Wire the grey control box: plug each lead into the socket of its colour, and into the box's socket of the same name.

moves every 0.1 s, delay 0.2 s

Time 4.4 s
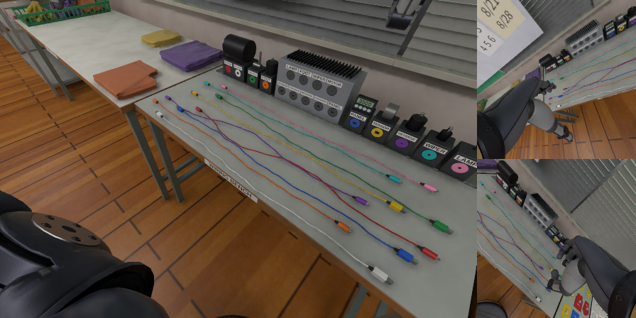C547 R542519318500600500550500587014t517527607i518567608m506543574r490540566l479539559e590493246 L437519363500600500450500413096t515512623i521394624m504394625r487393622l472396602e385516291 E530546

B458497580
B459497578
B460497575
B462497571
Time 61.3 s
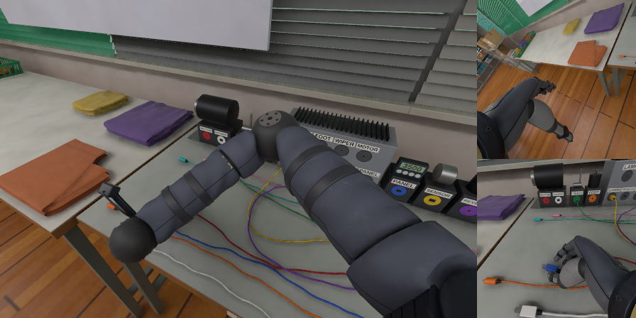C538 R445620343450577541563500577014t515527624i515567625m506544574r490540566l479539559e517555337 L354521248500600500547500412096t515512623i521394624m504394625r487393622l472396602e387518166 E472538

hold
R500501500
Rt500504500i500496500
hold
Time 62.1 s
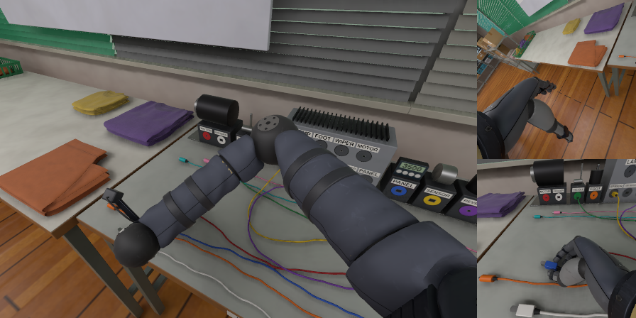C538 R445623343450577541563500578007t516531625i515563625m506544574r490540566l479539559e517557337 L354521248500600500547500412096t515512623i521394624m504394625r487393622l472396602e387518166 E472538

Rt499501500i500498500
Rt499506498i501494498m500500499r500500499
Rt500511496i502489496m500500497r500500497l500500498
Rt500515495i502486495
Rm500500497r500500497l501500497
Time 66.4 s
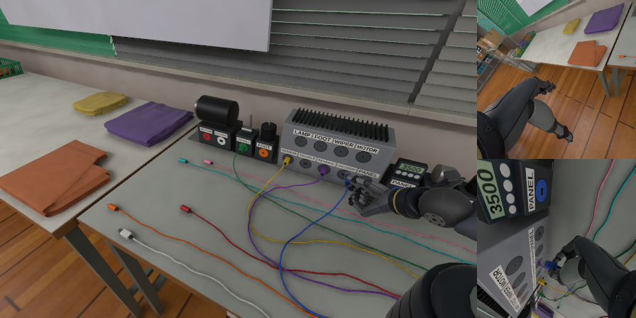C538 R580608359450506586520598505003t516534625i516560625m507544565r490542558l478541552e628555248 L354522248500600500547500412096t515512623i521394624m504394625r487393622l472396602e387519165 E472538

R515513499498506509500
R508508502498503505500
R504503504
hold
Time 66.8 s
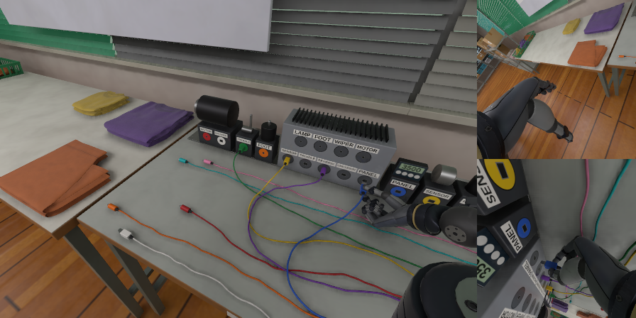C538 R590614356460501591503600500003t516534624i516560625m507544565r490542558l478541552e628549246 L354522248500600500547500412096t515512623i521394624m504394625r487393622l472396602e387519165 E472538

R501500502
hold
hold
hold
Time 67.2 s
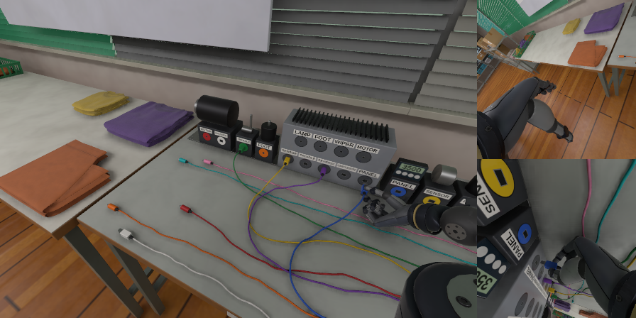C538 R592615357460502592501600499003t516534624i516560625m507544565r490542558l478541552e628546249 L354522248500600500547500412096t515512623i521394624m504394625r487393622l472396602e387519165 E472538

R502499503e501515491
R502499505500498501500e501523489
R502499505e500518496
R502499505500499501500e500508501
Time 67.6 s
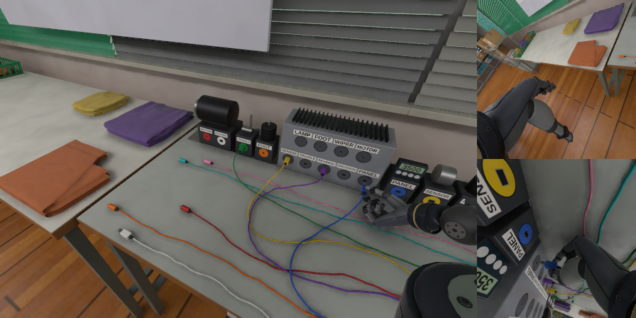C538 R592615358460501592501600499003t516534624i516560625m507544565r490542558l478541552e628551247 L354522248500600500547500412096t515512623i521394624m504394625r487393622l472396602e387519165 E472538

R502499505e500504503
R501500503e501501501
R502500503e500502503
R502500504
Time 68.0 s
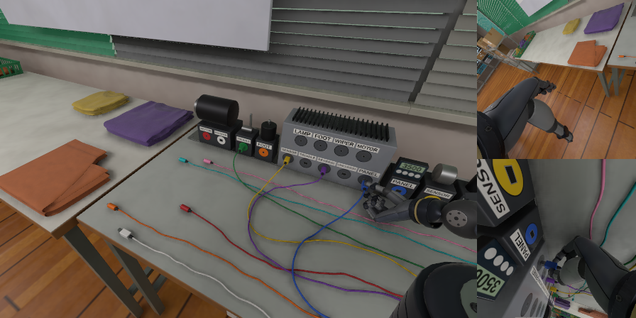C538 R593614360458501591500600499003t516534624i516560625m507544565r490542558l478541552e628552247 L354521248500600500547500412096t515512623i521394624m504394625r487393622l472396602e387518166 E472538

hold
Rt502508498i501491498
Rt502509497i501490497m500500499r500501499l500500499
Rt503511497i502488496m500501498
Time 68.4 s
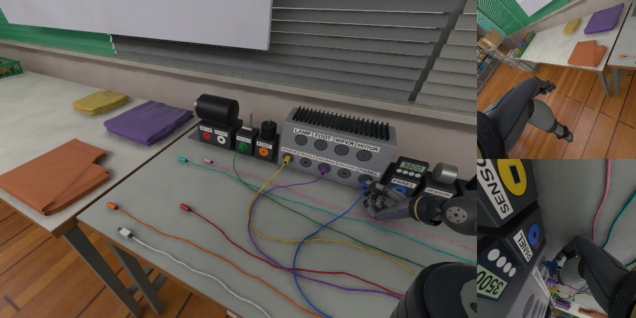C538 R593613361458501591500600499003t516534624i516560626m507544565r490542558l478541552e628552248 L354520248500600500547500412096t515512623i521394624m504394625r487393622l472396602e387518166 E472538

Rt503512496i502487495r500501498
Rt502513496i502486495
Rt502514495l500501499
hold
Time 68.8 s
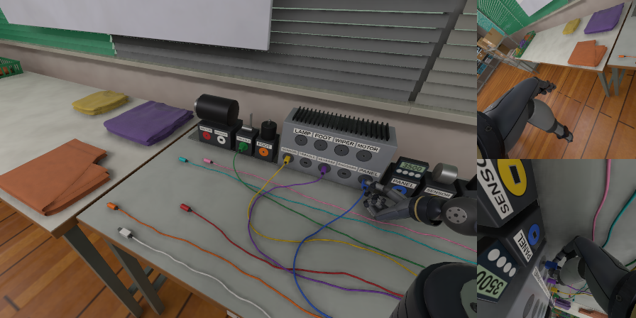C538 R593613361458501591500600499003t516534624i516559625m507545563r490543556l478541551e628553248 L354521248500600500547500412096t515512623i521394624m504394625r487393622l472396602e387518166 E472538

R501499502t503518493i503482493l501500500
R502499504499500501500t504529487i506471486m500499501r500500501l501499501
R502498506498500501500t505536482i508464480
R503498507498500501500m500500499
R503498508498500501500r500500499l500501500
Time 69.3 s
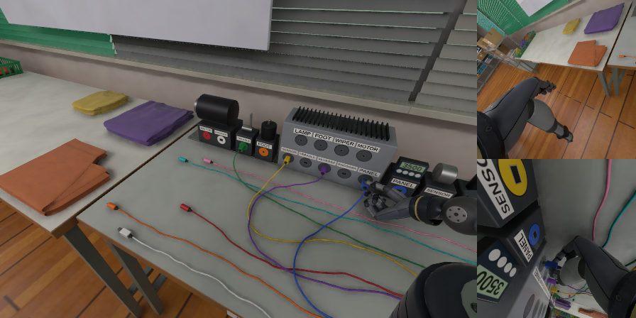C538 R593613361458502591499600498002t516535624i516559625m507545564r490543556l478542551e628553248 L354521248500600500547500412096t515512623i521394624m504394625r487393622l472396602e387518166 E472538

R504497509498500501500t506535482i508464479
R505497510498501501500
R505497511499501502500
R505497512499501501500
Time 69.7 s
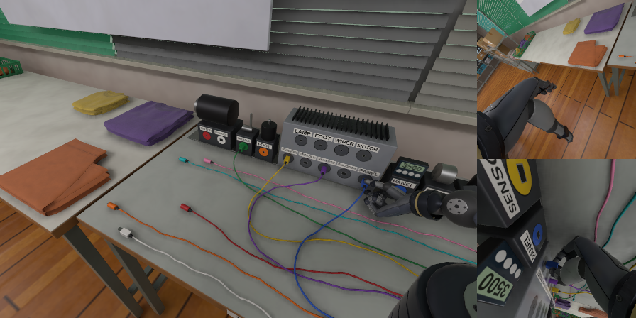C538 R594613363458505590498600494001t515536623i516559625m507545563r490543556l478542551e629554250 L354521248500600500547500412096t515512623i521394624m504394625r487393622l472396602e387518166 E472538

R504497510
Rt506534482
hold
hold
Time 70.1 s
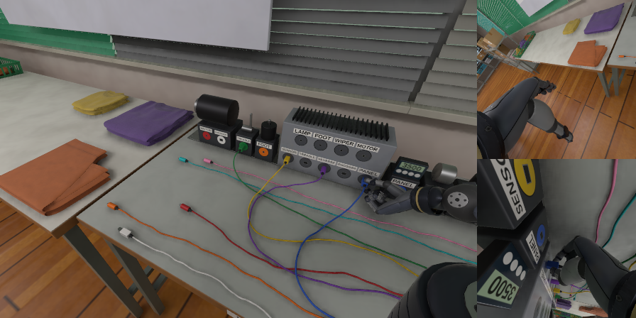C538 R595613364458507590497599491000t514538623i515560626m507545563r490543556l478542551e629554251 L354521248500600500547500412096t515512623i521394624m504394625r487393622l472396602e387518166 E472538

R501499505t505526488i506470486
R499499501t502509497i502489497
R499499501501500500500t500499500i500501500
Rt500498500i500502500
